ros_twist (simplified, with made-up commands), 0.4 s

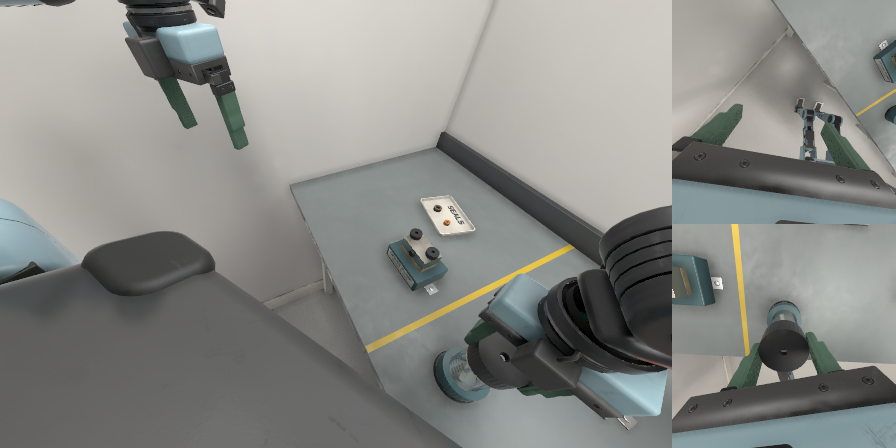R 347 -104 963, -1 1 -100, -31 -95 0, 59. L 369 381 1128, 0 0 -100, 0 -100 0, 110. Base. Camera 187 41 1289, 56 35 -75, 53 -85 0

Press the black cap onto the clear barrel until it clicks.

right_twist: {linear: {x: -0.002, y: -0.002, z: -0.040}, angular: {x: 0.00, y: 0.00, z: 0.00}}
right_gripper: {position: 0.048}
left_twist: {linear: {x: 0.000, y: 0.000, z: 0.000}, angular: {x: 0.00, y: 0.00, z: 0.00}}
left_gripper: {position: 0.110}
cmd_vel: {linear: {x: 0.000, y: 0.000}, angular: {z: 0.000}}
